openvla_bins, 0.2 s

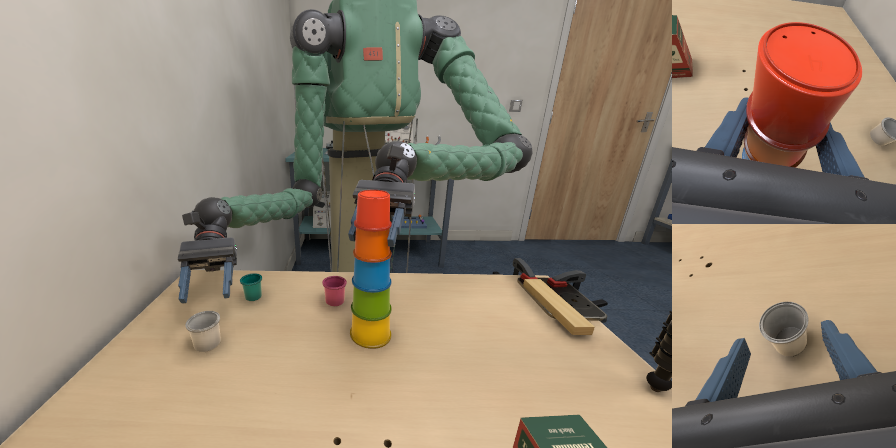R -263 140 617, 17 77 -61, -98 9 -16, 71. L 64 20 541, -31 74 -59, -93 -12 35, 59. Camera 426, -2 -94 -35

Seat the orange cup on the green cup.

128 128 128 128 128 128 165 128 122 125 129 127 128 132
